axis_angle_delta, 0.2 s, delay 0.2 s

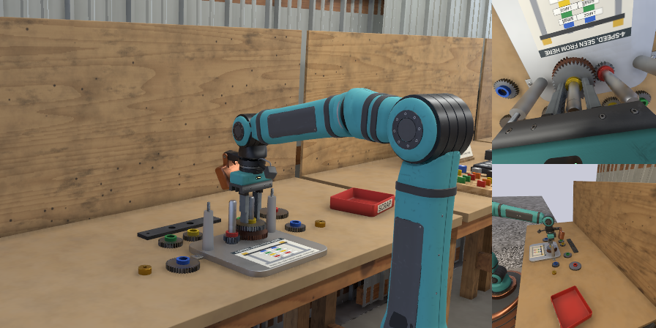R 581 -122 71, 0 0 -100, 4 100 0, 31. Camera -459 1051 525, 66 -73 -20, -74 -67 3

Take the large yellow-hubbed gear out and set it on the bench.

position: 0.1 0.0 6.1; rotation: 0.30 -0.95 0.12 0.1; gripper: 2.0
